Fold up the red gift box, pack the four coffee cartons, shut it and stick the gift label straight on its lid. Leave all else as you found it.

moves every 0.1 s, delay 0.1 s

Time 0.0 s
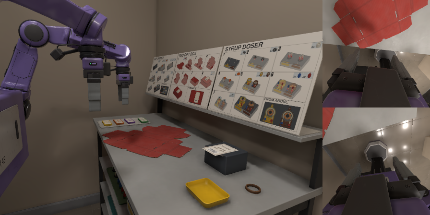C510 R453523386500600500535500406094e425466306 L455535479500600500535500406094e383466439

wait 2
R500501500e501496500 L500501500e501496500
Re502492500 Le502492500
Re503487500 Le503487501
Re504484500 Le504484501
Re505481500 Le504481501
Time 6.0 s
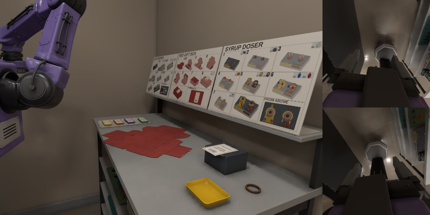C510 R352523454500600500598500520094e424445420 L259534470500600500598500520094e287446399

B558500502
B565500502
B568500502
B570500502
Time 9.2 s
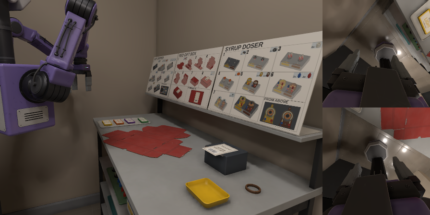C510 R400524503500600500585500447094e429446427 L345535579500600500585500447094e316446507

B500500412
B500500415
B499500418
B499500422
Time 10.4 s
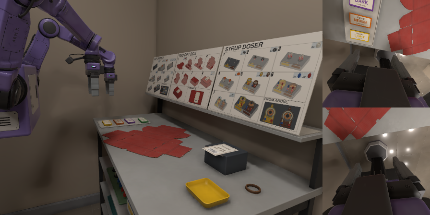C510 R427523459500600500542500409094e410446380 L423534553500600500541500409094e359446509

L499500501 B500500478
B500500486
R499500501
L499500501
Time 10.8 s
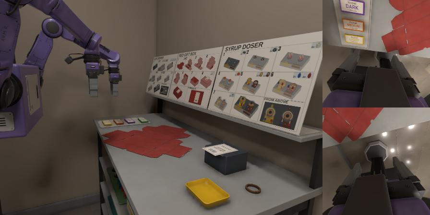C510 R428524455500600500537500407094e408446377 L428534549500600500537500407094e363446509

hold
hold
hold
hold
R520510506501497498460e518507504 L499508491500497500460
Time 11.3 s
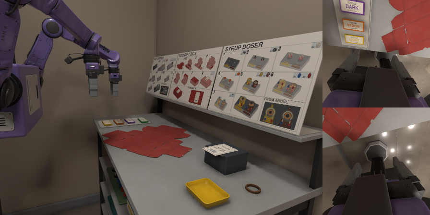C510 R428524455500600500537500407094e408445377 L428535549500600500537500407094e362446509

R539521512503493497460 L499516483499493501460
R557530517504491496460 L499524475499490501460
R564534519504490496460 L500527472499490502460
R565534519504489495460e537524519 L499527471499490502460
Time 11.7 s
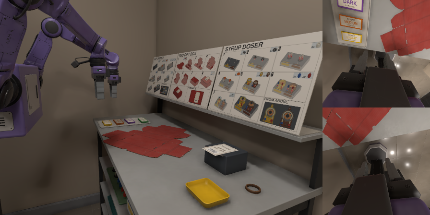C510 R440530459502600503544501410037e418450382 L428539544499600499544500410034e364447505

R564534519504489494478e537527519 L497526472499489502481
R563533520505489494500e536530517 L497526472498489501500
R564533520505489494500e535531518 L497527472498489501500
R565534520505489494500e533534518 L499527472498489501500
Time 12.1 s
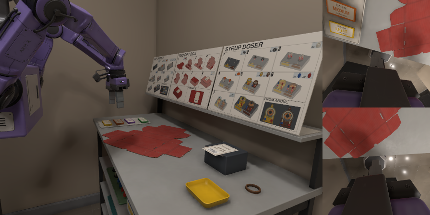C510 R460540465507600507554502416000e430459388 L427548535498600498554500416000e367448501

R565534520505489494500e532536519 L499527472499489502500
R565534519505490494500e530539519 L498527472499490502500e509505493
R565533519505490494500e528542520 L498526471499490501500e508504499
R564533520505490494500e525546522 L497526472498490501500e506504505
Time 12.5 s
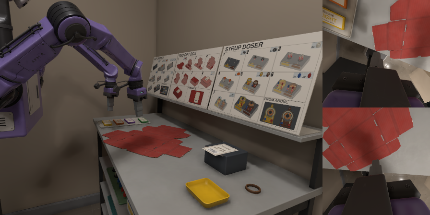C510 R481551471511599513564503423000e440472394 L427557526496600496564500423000e371450498

R564533521505489493500e523550524 L498526472498489501500e507505505
R564534521505489493500 L498526472498489501500e510506502
R565534520505489493500 L498527472499489501500e511507502
R565534519506490491500 L499526471499489501500e512507502
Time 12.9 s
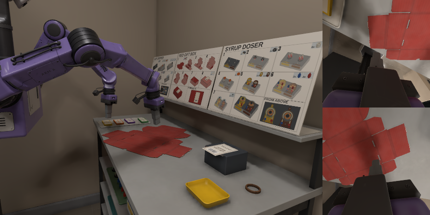C510 R501562478515597519573503431000e447488403 L426565517495600494573499431000e374451498

R562533519508491488500 L498526472499490501500
R554528516510493484500 L498522476498491501500
R544523514511495482500 L498518480499493501500e509507501
R537518511511496480500 L499514484499494501500
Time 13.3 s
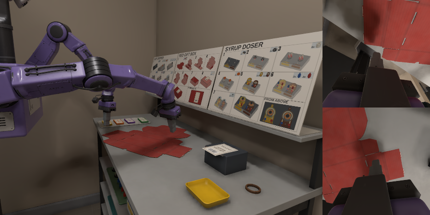C510 R520572483523593529579499439000e448505410 L425573509494600493580500440000e377454498

R532515510510497481500 L499512485499495501500
R523510507508498486500 L499509490
L500505495
hold
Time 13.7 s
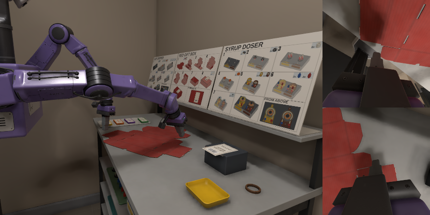C510 R530577486538584538580491441000e448509410 L425577504494599492583500444000e379455498

R501499501501500498500
hold
hold
hold
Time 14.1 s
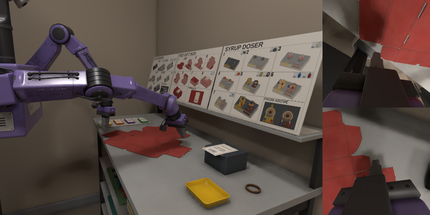C510 R530577486540583540580490441000e448509410 L425577504494599491583500444000e379455498

R501507501501501499500 L500515499
R500514502501501498500 L500528497500499499500
R500520503501501497500 L500532497
R501521504502501497500 L500526498
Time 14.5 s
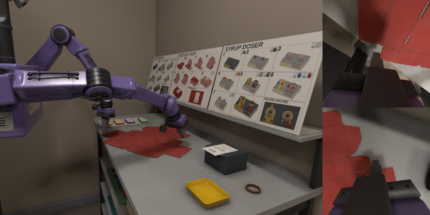C510 R530579486542582540579489440000e448510410 L425582504494599491583500444000e383459499

R501521503502501497500 L500515500
R500519501502501497500
R499515501
R499513500501500498500
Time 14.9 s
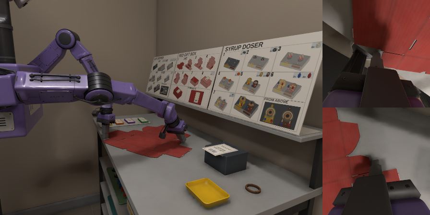C510 R531586487545580541578488439000e448513411 L425588503495599491583500445000e385461500

R500509500
R500507500
hold
hold
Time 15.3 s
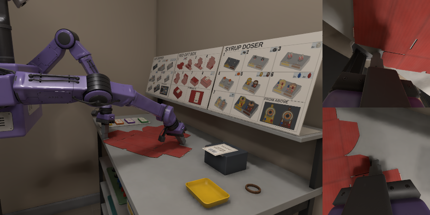C510 R530587487546578542578487439000e448514411 L425587503495600491583499445000e386461500

hold
hold
L502501500
L503501500
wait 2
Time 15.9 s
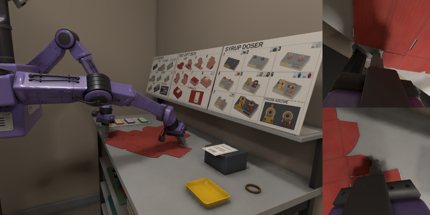C510 R530587487546578542578487439000e448514411 L425588503495600491583499445000e386461500

hold
R499507500 L507502502
R497506499499500502500 L510502504500501501500
R495506499498500503500 L507502509500505501500
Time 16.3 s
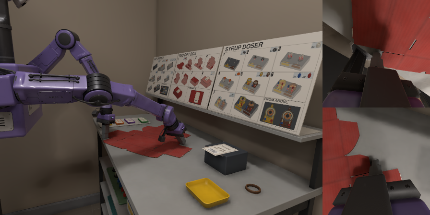C510 R530587487546578542578487439000e448513411 L426588504495599491583500445000e386462500

R494505499497499504500 L500501513500509500500
R492504498497499504500 L494500515500512500500
R489503496496499506500 L491500516500513500500
R485503488494502511500 L491500516500514500500
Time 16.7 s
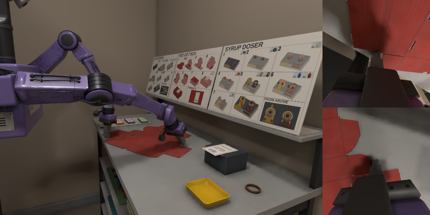C510 R529587487544580541578488439000e448513411 L426588508493599492577500436000e386462503

R481503479492505517500 L492500516500514500500
R479503472490508520500 L493500515500514500500
R477502469489510521500 L494500515500514500500
R476502469491511516500e503483485 L495500514501514500500
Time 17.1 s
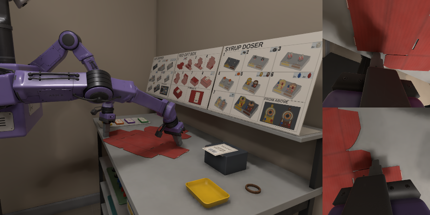C510 R523587480530590530575497434000e449510409 L423588513492599493566500425000e385462507

R475502468495512509500 L496501514501514500500
R475501468498513504500 L497500514500514500500
R473500469499514501500 L497500513500514500500
R472500470500514501500 L498500513500514500500
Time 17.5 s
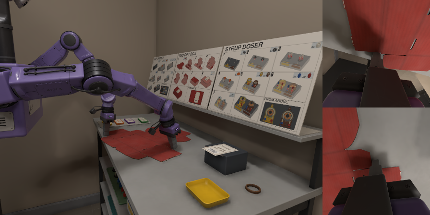C510 R515587470527594523565500424000e450499402 L422588517491599494553500415000e385462511

R471500470500514501500 L498500512500514500500
R471501470500514501500
R470501471499514501500e489466493
R470500472499514501500e486466498 L500500501
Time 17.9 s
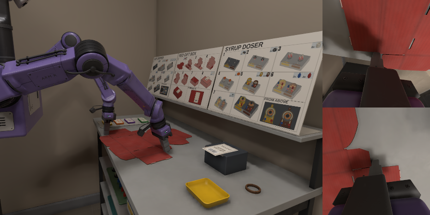C510 R506588461530594518553500415000e447487398 L422588521490599495542500409000e384462513

R470500475500514501500e485469502
R477500483e488477504
Re493488503 L502500499500500499500
R493500499500502501500
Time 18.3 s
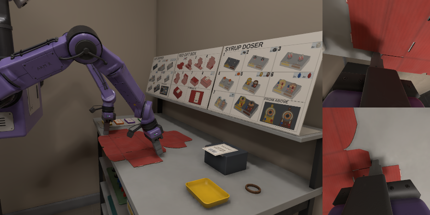C510 R499588453532594514542499409000e443478398 L421588521490599496542500409000e384462513

hold
hold
hold
Re505505492
Re510512481
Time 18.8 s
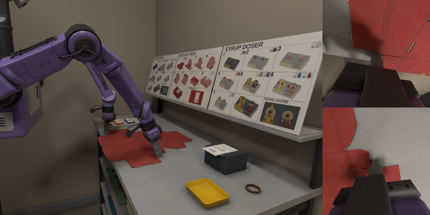C510 R499588453532594513541499409000e443478399 L421588521490599496542501409000e384462513

Re515519470
R498500504e517525465
Re517530463
Re516535463
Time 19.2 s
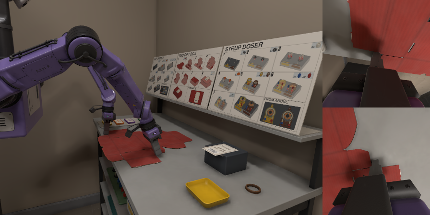C510 R499587453532594513541498409000e447484389 L421588521490599496542501409000e384462513

Re514539463
Re512542467
Re510545470
Re507545473
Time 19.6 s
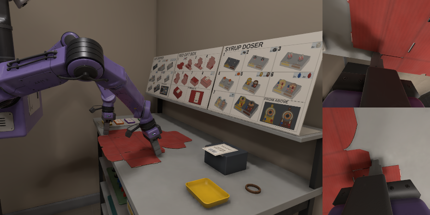C510 R499587453532594513541498409000e451496379 L421588521490599496542501409000e384462513

Re505547477
Re502546479
Re500547483 Le499500502
Re498545486
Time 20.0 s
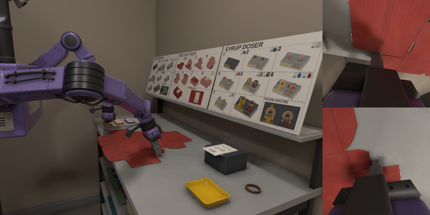C510 R499587453532594513541498409000e452510372 L421588521490599496542501409000e384462513

Re496546489
Re494547492
R499499503e493543495 L504498497
R502488503502499501500 L504489496499502498500
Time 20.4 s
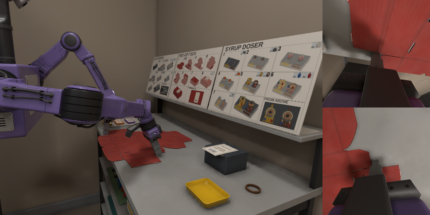C510 R499587453532594513541498409000e451524369 L421588521490599496542501409000e384462513

R502477503502498500500 L507481495498506498500
R484475506503498497500 L518481494498512498500
R462481509504499494500 L530487494498518497500
R443491511505499491500e496500484 L541494495498523497500
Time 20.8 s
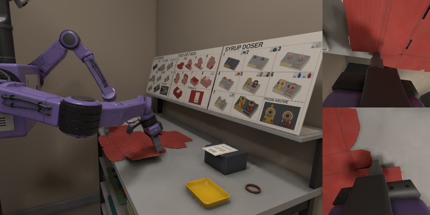C510 R497581455534593515542499409000e450524367 L424584520491599496535500406000e383460513

R437497510506500490500e495505485 L544498497497525497500
R434499510506500489500e496508490 L546499498497525498500
R432499510506500489500e498507498 L545499498498525498500
R432498510506500489500e499510506 L545500498498525497500
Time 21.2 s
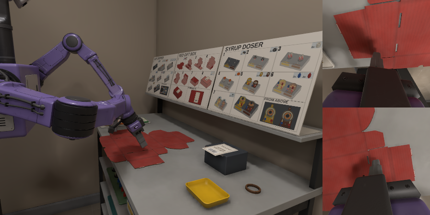C510 R477580458544587521542500409000e449526363 L438583519492600495508496400000e387466516

R432499511505500489500 L544500498498526497500
R432499511505500489500 L545500498498525497500
R432499511505500489500e504514530 L545500498498525497500
R432500510506500489500e501522536 L545500498499525497500
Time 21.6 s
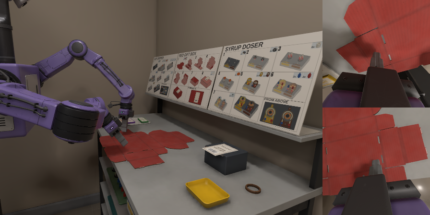C510 R455579461555580525542499409000e450529369 L452583518493600495480494402000e393475519

R433504508505500490500e496533538 L545499498498525497500
R438518502504500492500e491539533 L545499497498525497500
R448531496503500495500e487539524 L544500498498525497500
R467540495 L544503498499525497500
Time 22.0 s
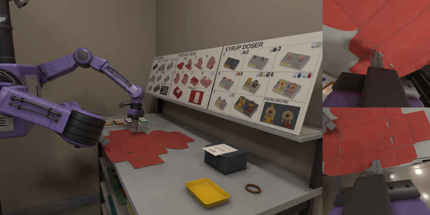C510 R435582463563572529543500409000e448540380 L467582517494600495453492412000e399486519

R488541498 L541506498499523497500
R508533505 L530512498499517498500
R518524509 L516517499
R517513508 L506519499
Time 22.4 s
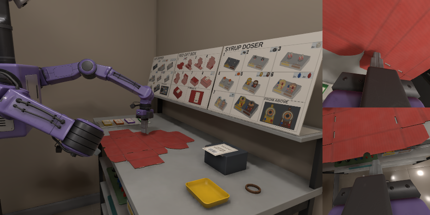C510 R431594463564570530542500409000e446543381 L479585517495600494434492425000e403500517

L501516500
L500510499
R501500500
hold
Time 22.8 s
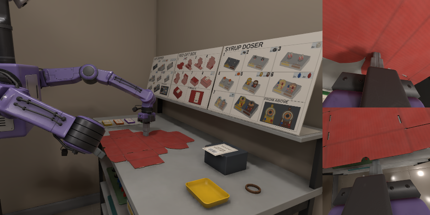C510 R434596465564571530543500409000e447542381 L479588517496600495432493427000e404503517

hold
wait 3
R502501501
hold
hold
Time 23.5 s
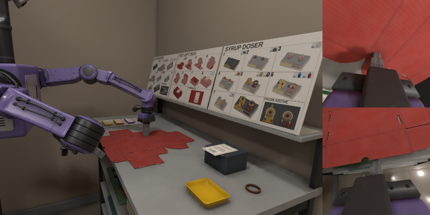C510 R434596465564571530543500409000e447542381 L479588517496600495432493427000e404503517

hold
R503479501
R505459502e505488497 L500506499
R509441504e507481498
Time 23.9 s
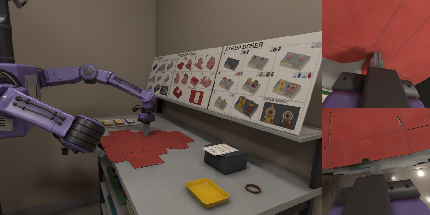C510 R434592465564571530543500410000e448540381 L479588517496600495432493427000e404503517

R512437506e508478499
R518436509e509474500
R524438512e509471501
R530441515e508471502
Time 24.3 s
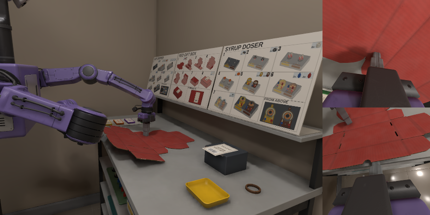C510 R439572467564571530543500410000e450533381 L479588517496600495433493426000e404503516

R536444517e506473502
R541449520e505476502
R546454522e504479502
R548459523e503483505
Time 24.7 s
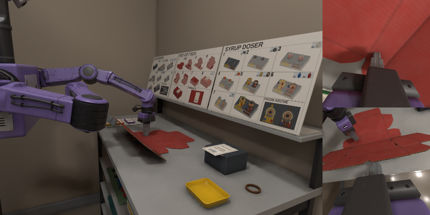C510 R451555473564571530542500409000e452525381 L480588517496600495433493426000e404503516

R545461522e502485508
R529459514e502482507
R512457506e502478505
R500467501
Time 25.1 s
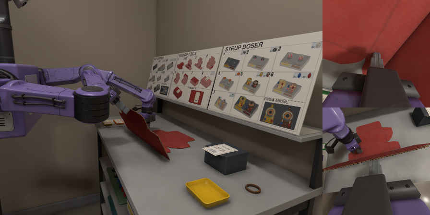C510 R461542478564571530542500409000e453519383 L480588516496600495433493426000e404503516

R498482499
hold
hold
hold
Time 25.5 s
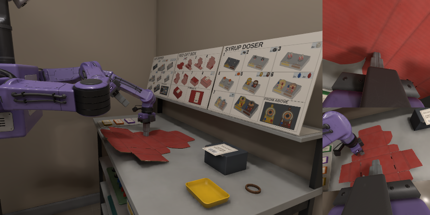C510 R461537477564571530543500410000e453516384 L480588517496600495432493427000e404503516

hold
R500523503500500500540 L497489507497493503500
R499546504500500500540e498524499 L496473514494486504500
R498565505500500500540e496536499 L496461520492480505500
R496570505500500500540e494539500 L496459521491479504500
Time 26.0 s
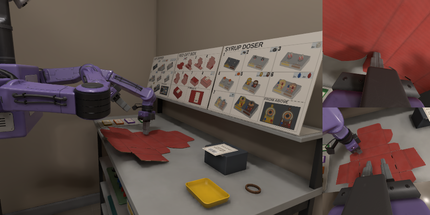C510 R461548478564571530542500409040e453521384 L479582520494599490442488420000e403501519

R494570504500500500540e493536500 L495468519490478503500
R493569502500500500517e493532499 L496476519489478502500
R490563499e493528498 L496485518488478501500
R487556496e493525497 L496490518488479501500
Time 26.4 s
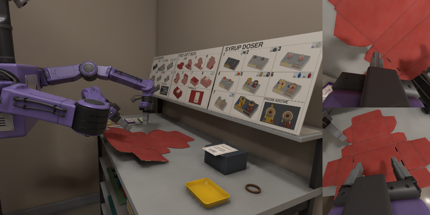C510 R459570479564571530542500409085e451532384 L478573526495597477463477410000e400498525

R487546495e493521497 L496492518488479500500
R489538495 L497493518489479500500
R493529497 L497494518489478499500
R497522499 L497494518488478499500
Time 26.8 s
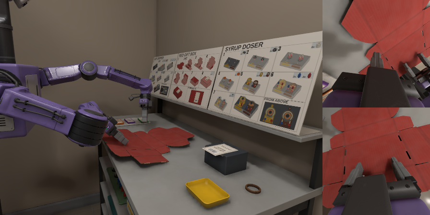C510 R455583478564571530542500409085e449538383 L477571532502593464485465408000e397498532

R499517500 L497494519488478499500
R500513500 L498494519488479499500
R499510500 L498494519489479500500
L499495519488479500500
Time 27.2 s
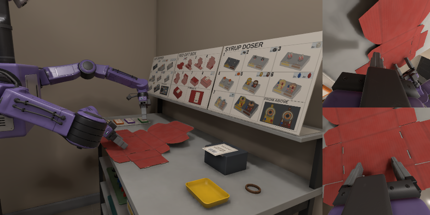C510 R455586478565570530542500409085e448539383 L476569537513588454506453412000e392496539

L499495519488479500500
R501510499 L500495520488478499500
L500495520488478499500
L500495521489478499500
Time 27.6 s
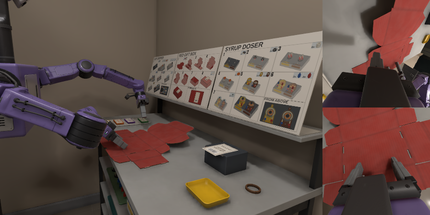C510 R455586478565569531542500409085e448539383 L475567544525581448526442423000e387495545

L499495521489479500500
L500495520489480500500
L500496515492486500500
L501498508495492500500
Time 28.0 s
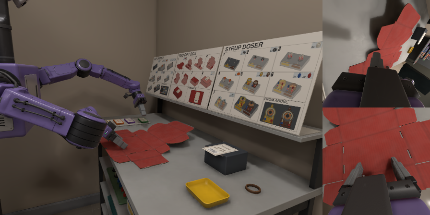C510 R455586478565569531542500409085e448539383 L475565550538575446541434437000e382494550

L502500503498497500500
hold
hold
hold
hold
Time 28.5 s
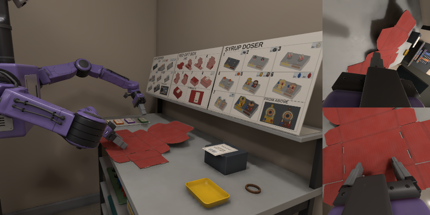C510 R455586478565569531542500409085e448539383 L475565550539574445543433440000e381494551

hold
L501502500
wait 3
L510506499497494496540
L518511498493488492540
L525515497490483489540
L527516497489481488536
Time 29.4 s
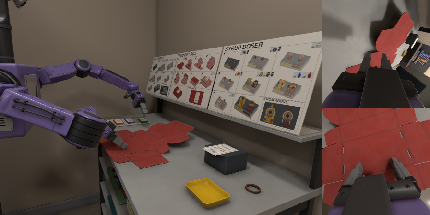C510 R455586478565569531542500409085e448539383 L477567550546570445544428446054e380496552

L528516497489480487500
L528516496489480487500
L528516496489480486500
L529516493489482486500
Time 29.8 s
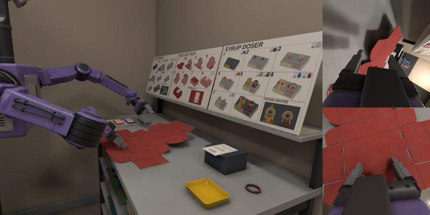C510 R455586478565569531542500409085e448539383 L486571548566555450542417464076e379503555

L530514485491487484500
L531511475494493483500
L530507468497499483500
L529504465499502484500
